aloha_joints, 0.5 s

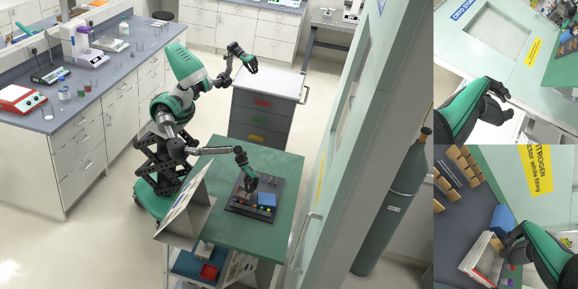R joints 85 52 -65 77 40 -70 15, 691 -417 63, 4 -47 -88, 100 2 3, 0, tips 15 39 124, 24 52 126, 7 52 125, -10 43 56, -22 42 51. L joints 61 66 18 123 84 -94 -3, 425 331 382, 60 6 -80, -70 53 -48, 20, tips 15 -29 124, 24 -65 125, 7 -64 125, -10 -40 67, -22 -39 60. Torso joints 178. Base. Camera 989 -1858 1386, -27 77 -58, 92 39 9
[1.072, 1.146, 0.319, 2.149, 1.462, -1.632, -0.060, 0.21, 0.015, -0.029, 0.124, 0.024, -0.065, 0.125, 0.007, -0.064, 0.125, -0.010, -0.040, 0.067, -0.022, -0.039, 0.060, 1.489, 0.901, -1.129, 1.337, 0.692, -1.227, 0.258, 0.00, 0.015, 0.039, 0.124, 0.024, 0.052, 0.126, 0.007, 0.052, 0.125, -0.010, 0.043, 0.056, -0.022, 0.042, 0.051, 0.178, 0.000, 0.000, 0.000]

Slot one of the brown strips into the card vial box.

[1.073, 1.147, 0.318, 2.150, 1.462, -1.632, -0.059, 0.21, 0.015, -0.030, 0.124, 0.024, -0.064, 0.125, 0.007, -0.064, 0.125, -0.011, -0.040, 0.066, -0.021, -0.039, 0.060, 1.455, 0.925, -1.127, 1.375, 0.664, -1.188, 0.305, 0.00, 0.016, 0.046, 0.122, 0.023, 0.048, 0.125, 0.006, 0.048, 0.123, -0.010, 0.043, 0.056, -0.022, 0.041, 0.051, 0.178, 0.000, 0.000, 0.000]
